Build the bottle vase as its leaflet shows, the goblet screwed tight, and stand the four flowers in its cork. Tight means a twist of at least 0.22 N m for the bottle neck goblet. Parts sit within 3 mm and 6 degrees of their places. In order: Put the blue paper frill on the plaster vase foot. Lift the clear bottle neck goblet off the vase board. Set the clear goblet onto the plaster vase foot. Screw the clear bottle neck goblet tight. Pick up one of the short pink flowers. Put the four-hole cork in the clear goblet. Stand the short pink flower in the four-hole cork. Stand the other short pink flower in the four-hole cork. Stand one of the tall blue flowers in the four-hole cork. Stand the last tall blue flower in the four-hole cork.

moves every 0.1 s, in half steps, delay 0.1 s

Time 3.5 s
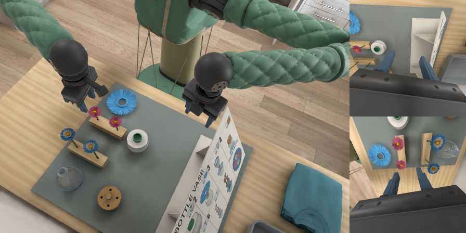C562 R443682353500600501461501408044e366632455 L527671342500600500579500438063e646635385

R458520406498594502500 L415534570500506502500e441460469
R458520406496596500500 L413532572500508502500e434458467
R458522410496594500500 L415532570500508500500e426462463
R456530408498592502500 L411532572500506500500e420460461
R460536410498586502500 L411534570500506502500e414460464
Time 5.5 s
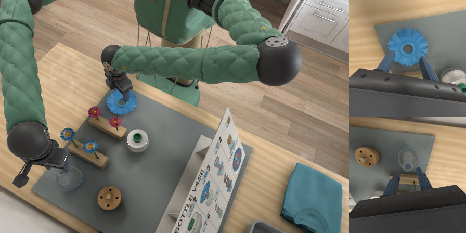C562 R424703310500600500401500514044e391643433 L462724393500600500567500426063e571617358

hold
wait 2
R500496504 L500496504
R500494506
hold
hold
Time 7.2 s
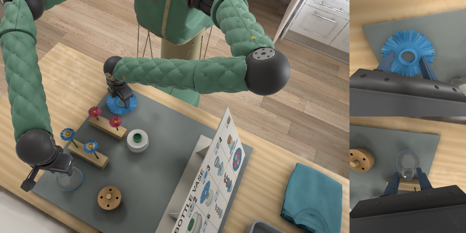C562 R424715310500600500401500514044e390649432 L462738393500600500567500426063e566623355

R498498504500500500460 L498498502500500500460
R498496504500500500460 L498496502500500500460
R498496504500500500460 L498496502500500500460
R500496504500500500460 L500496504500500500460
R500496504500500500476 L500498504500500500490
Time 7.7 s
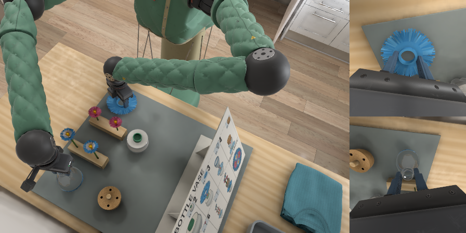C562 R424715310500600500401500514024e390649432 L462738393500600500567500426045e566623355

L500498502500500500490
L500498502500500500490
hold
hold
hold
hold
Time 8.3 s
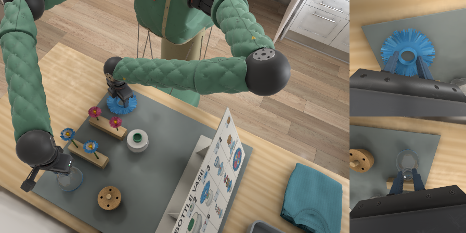C562 R424715310500600500401500514023e390649432 L462738393500600500567500426045e566623355

L500474502
L500450502498502500500
L502422498498508500500e525474513
L504406494500514500500e533468517
L507396484500522500500e545474516
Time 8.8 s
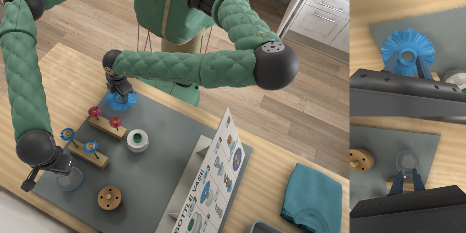C562 R424715310500600500401500514023e390649432 L463727392500600499564500423045e570619357

L513402471500530500500e551486514
L518412455500532500500e555498512
R500498502 L525426441500532498500e556508508
L531446425500534498500e558520503
L536464414500534500500e556530502
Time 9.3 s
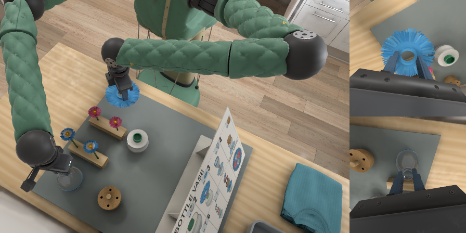C562 R424715310500600500401500514023e390649432 L468703378500600500538500408045e589615362

L540482406498534500500e552540498
L540496408498534500500e542540496
L540512408498534498500e536542494
L536522412498530498500e528542493
L531540427498524500500e516544489
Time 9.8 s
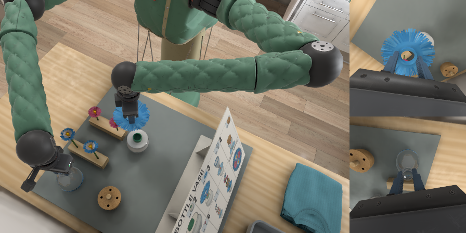C562 R424715310500600500401500514023e390649433 L479704354500600500509500400045e603624362

L524552445498516500500e505540488
L513550473498508500500e493534486
L504540492e485526487
L500522502e486514491
L498506504
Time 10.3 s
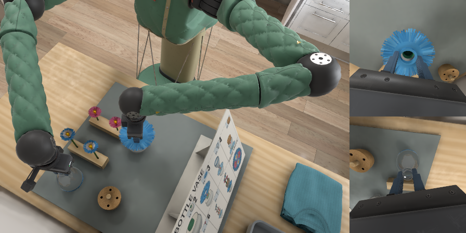C562 R424715310500600500401500514023e390649433 L482716345500600500501500400045e604630361

hold
hold
hold
L500502500
L500506500
L498508500
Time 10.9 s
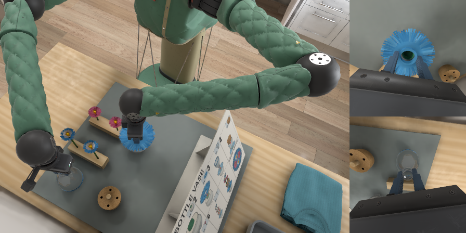C562 R424715310500600500401500514023e390649433 L482717345500600500501500400045e604631361

L498506502
L500506502
L500506504
L500506504
L500506504
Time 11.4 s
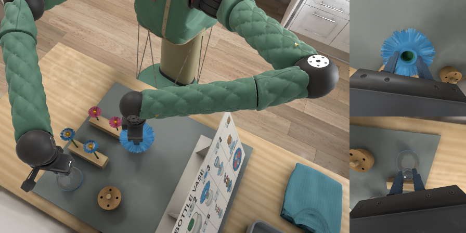C562 R424715310500600500401500514023e390649433 L482719345500600500501500400045e604632360

L500506502
L498506502
hold
L500500504
L500496504
hold
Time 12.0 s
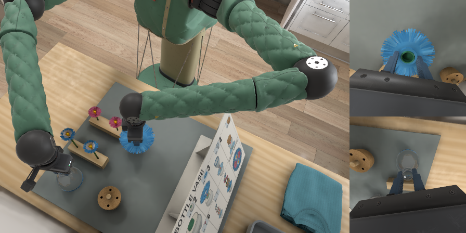C562 R424715310500600500401500514023e390649433 L482721345500600500501500400045e604633360

R500496504
hold
hold
hold
L500496502500500500511
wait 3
R500488504 L500488504
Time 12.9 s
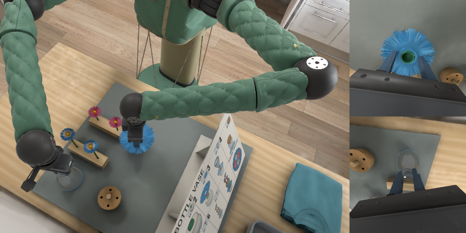C562 R424715310500600500401500514023e390649433 L482721345500600500501500400056e604633360

R500466504 L500468504
R500436504498504496500 L500442506504496506500
R504406506495512486500 L498416510517486515500e527500511
R510388510493522472500 L501400512529478525500e547510516
R517386511492532456500 L501402516538470534500e559528517
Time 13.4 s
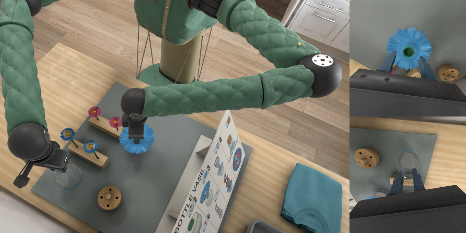C562 R425700310506600498402507520023e387642436 L482708346492599507507508401056e611632363

R521390513494540446500 L501410516544466538540e563542517
R525396517495544440500 L503414516546466540540e567548521
R527396523499544436500 L507414516546464540540e567550525
R531396533505542432500 L511410516546464542540e569552529
R538400544509538432500 L513408517546464542522e565550531
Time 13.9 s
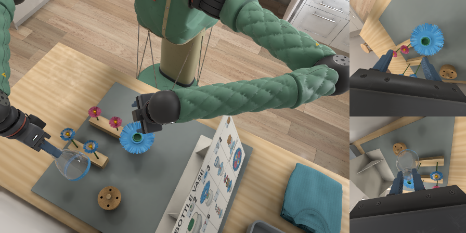C562 R431672314550585483431551551023e371644447 L483685349453581535526550417095e632643371

R544412554511534431500 L517410517546464540500e566548535
R549426564515532431500 L521412517546464540500e566552539
R553440574519528429500 L523412515548464542500e566554543
R558454582521522427500 L525410513546466542500e562548545
R558468588523516425500 L529406515542468538500
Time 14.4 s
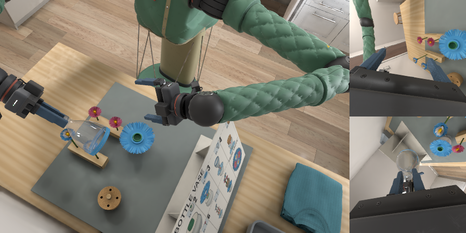C562 R442654327581551473481568571023e356655459 L488664353421546540523583450106e647653381

R558478590525512425500 L529410513533474531500
R556484590527508427500 L525430511521484519500
R556488594525502431500 L516454509
R556494596520498443500 L506478506
R552500590514498455500
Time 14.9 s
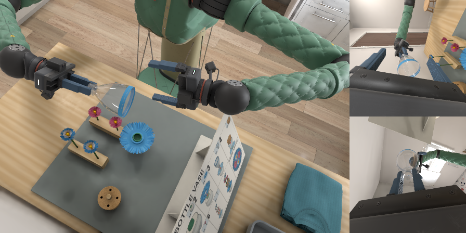C562 R459648352595496469530544585023e345690475 L494644355407518531510596476106e658661390

R541504568507498476500
R528508547504498490500
R513504523
hold
R498498504
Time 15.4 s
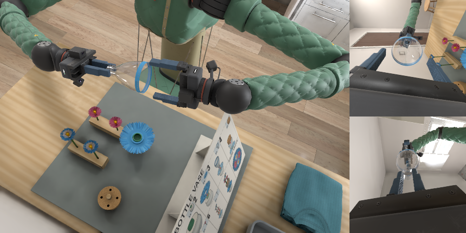C562 R466649365593483469535534587023e344698478 L495644355407518531510596476106e658661390

hold
hold
hold
L500496506
L498496508
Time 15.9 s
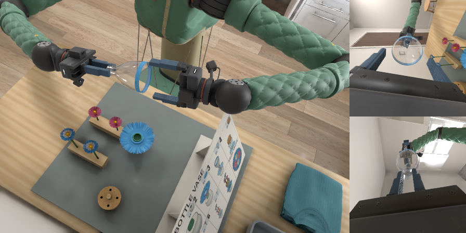C562 R466649365594483469535534587023e344698479 L494644355407518531510596476106e658661390

L498496506
hold
hold
L484498509500500502500
L469502513
R498496504 L461504516
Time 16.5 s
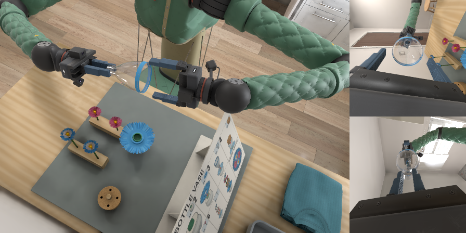C562 R466649365594483469535534587023e344698479 L493644356406517531510597476106e658660390

L463502516
L469502515
L475502515
L484500509
hold
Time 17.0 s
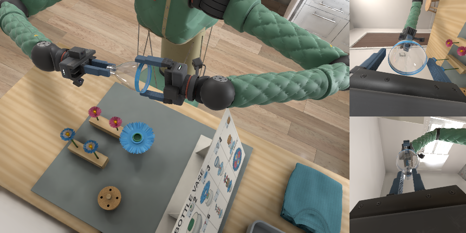C562 R466649365594483469535534587023e344698479 L484646359406517531509597476106e652658385

hold
L500496504500500500464
hold
hold
hold
hold
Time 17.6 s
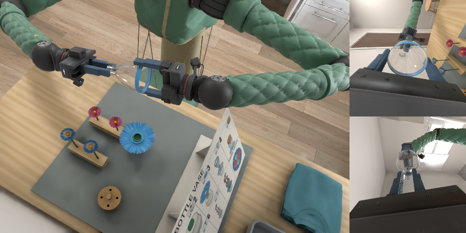C562 R466649365594483469535534587023e344698479 L484646359406517531509597476084e652658385

hold
hold
hold
R500498504500500498517
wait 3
R488498509 L510498500
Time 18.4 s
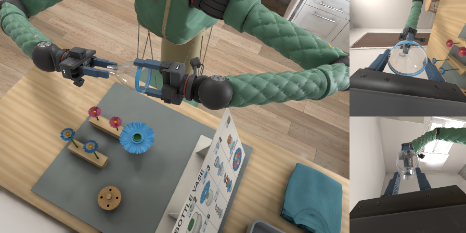C562 R466649365593482469535534587040e344699479 L484646359406517531509597476084e652658385

R469502515 L526498491500500498500
R451522520504508502500 L525514481497500486500e502494502
R445552522514520503500 L505540474491498468500e481474485
R451568518524530505500 L487556475486498457500e465458472
R464568512528538507500 L479556479486496451500
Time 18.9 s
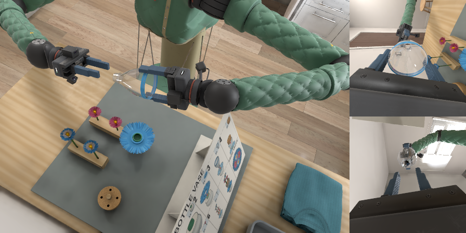C562 R458655368591485462541530586040e339699489 L488650355409527530519595474084e653656386

R478558507528540507486e464394548 L483548483486496453500
R486548507526534507500e472386537 L489538484488496458500
R490540506522528505500 L491532488490498464500
R492532506520526505500 L490526490491498468500
R490534506520524505500 L490526492491498470500
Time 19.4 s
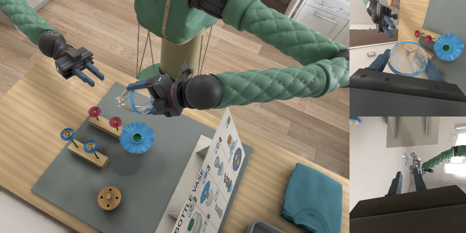C562 R452670369575501434565513575026e330672502 L484663349425562523554577465084e643645379

R488534505520526505500 L490524494491498470500
R488540507520528505500e525376487 L490530494491498468500e447452476
R486544507522530505500e533386481 L492532492490498464500
R486548507524532505500e535404474 L492532490488496462500
R486558507530540507500e552390458 L492544490486496453500
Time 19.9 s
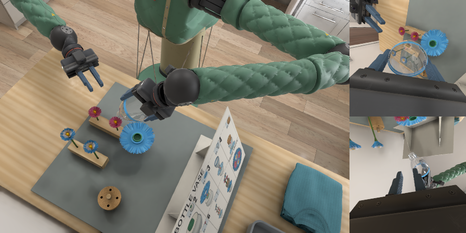C562 R449682370555518418583503556026e335633502 L481672346449584516575553461084e629631373

R484576509538550508500e573374439 L493556488483496443500
R482582511542554510500e599364422 L497566488483496439500
R482586511544556510500 L502572490483496441500e384464461
R484588511542554510500 L502566494486498459500e414500462
R486592511538550508500 L502554500493500480500
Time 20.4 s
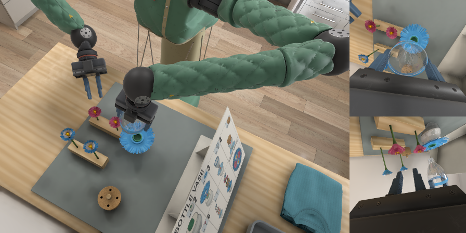C562 R444703372514550415599497514026e359603484 L480689343495600502591505459084e606619366

R492578510526536507500 L502530502498500494500
R498558508514520503500e526526445
R500532506e501534468 L494496506
R500514506502502500500e497524482
L498496504
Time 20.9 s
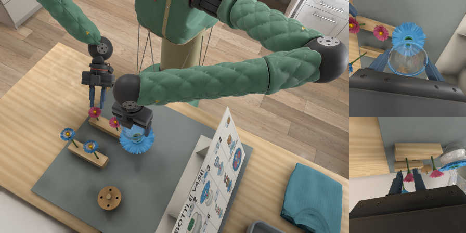C562 R442719373494564423600500492026e366604473 L480695342500600500591500459084e603620364

R504498502
hold
hold
R498498502
R498498502 L498496502
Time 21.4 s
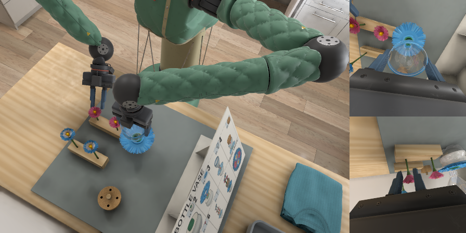C562 R442719373493564423600500492026e366604473 L481695342500600500591500459084e604620364

R500498502
hold
hold
hold
L500498504
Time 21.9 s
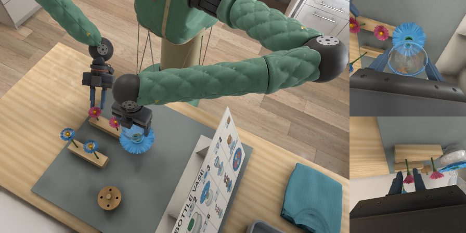C562 R442719373493564423600500492026e366604473 L481695342500600500591500459084e604620364

L502498508
L505498512
L505498514
L505498514
L505500512498500500500
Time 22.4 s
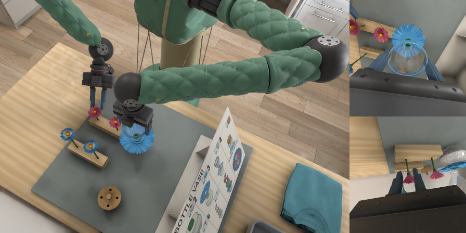C562 R442719373493564423600500492026e366604473 L481696344500600500591500459084e605621365

L504504510
L502508506
L500508504
L500506504
L500506504
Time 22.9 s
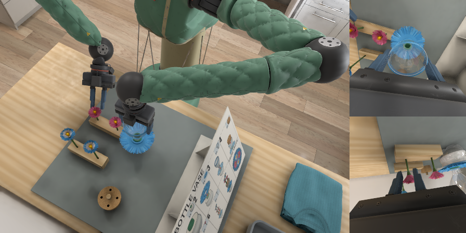C562 R442719373493564423600500492026e366604473 L482698345500600499591500459084e606622365

L500506502e486500495
L498504502
L500496504
hold
L500496502
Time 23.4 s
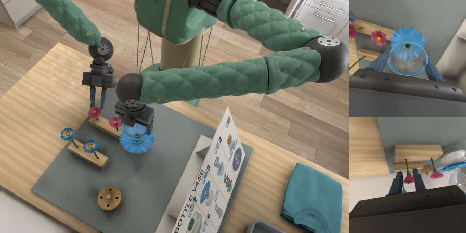C562 R442719373494564423600500492026e366604473 L482699345500600499591500459084e605621365

hold
hold
hold
L500504502
L500508502500504500500
L500510502500530500500
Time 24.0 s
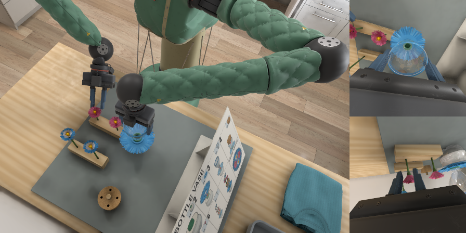C562 R442719373493564423600500492026e366604472 L482699345500600499591500459084e605621364

L500510502500560500500
L500510502500588500500
L500510502500606500500e495526488
L500510504500616500500e493524488
L500510504498616500500e493526488
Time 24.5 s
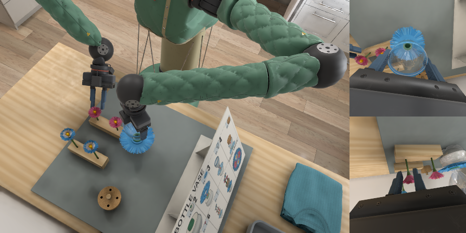C562 R442719373493564423600500492026e366604472 L482699345500600500536500407084e606626363

L500510504500616500500e493528488
L500510502500616500500e493528488
L500510504500614500500e493526488
L500510504500616500500e493526488
L500510504500616500500e496524490
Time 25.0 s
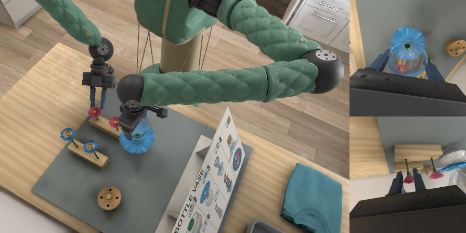C562 R442719373493564423600500492026e366604472 L482699345499600500438500422084e607631361

L500510504500618500500e494526490
L500510504500616500500e492522490
L500510504500616500500e494522490
L500510504500614500500e494522490
L500510504500616500500e492522490
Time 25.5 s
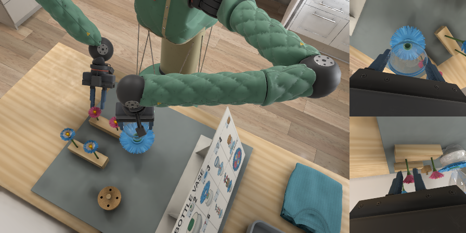C562 R442719373494564423600500492026e366604472 L482699345500600500400500504084e607634361

L500510504500616500500e492524490
L500510504500614500500e492524490
L502510504500600500500e490522490
L502510504500580500512e492516492
L502504504500548500500
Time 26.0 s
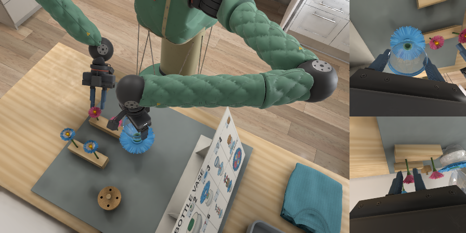C562 R442719373494564423600500492026e366604472 L482699345500600500451500587084e608638360

L500498504500512498500
L500494504500472500500
L498492504500438500500
L500494504500410500500e490490498
L498496504500394500500
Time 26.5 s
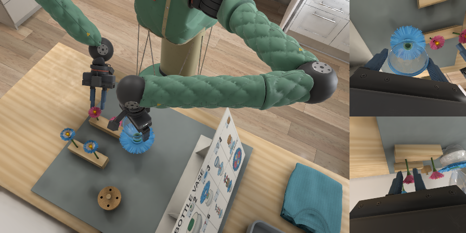C562 R442719373493564423600500492026e366604473 L482700345500600501426499567096e608638360

L498496504500390500500e492486500
L500498502500390500500
L500496502500390500500e490488500
L500498504500390500500
L498496504500390500500e488488499
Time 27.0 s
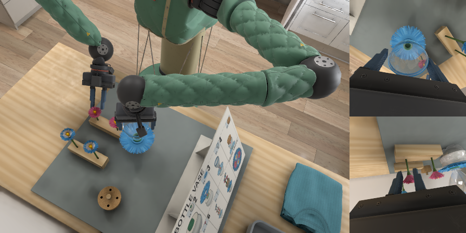C562 R442719373493564423600500492026e366604473 L482700345499600501401499484096e608635361

L498496504500388500500
L500496502500388498500e486484499
L500496502500388500500
L498496502500390500500e486484501
L500498504500388500500
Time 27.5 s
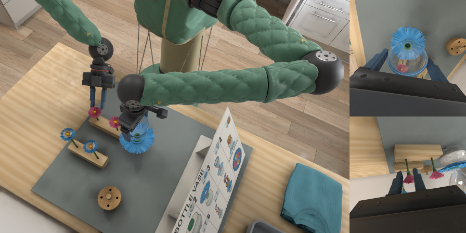C562 R442719373493564423600500492026e366604473 L482700345499600500471500404096e607630362

L500496502500388500500e484482501
L500496502500388500500
L500496502500386500500e484480501
L500496504500388500500
L498496504500386500500e482480501
